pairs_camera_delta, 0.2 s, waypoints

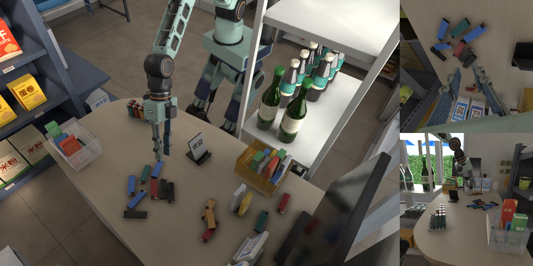R -123 62 885, -1 92 39, 55 -32 77, 30. Base. Camera 866, 0 -63 -77

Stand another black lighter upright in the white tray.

position x=+13 y=+56 z=-25 rotation rx=-1.5 ry=+16.1 rz=+5.5
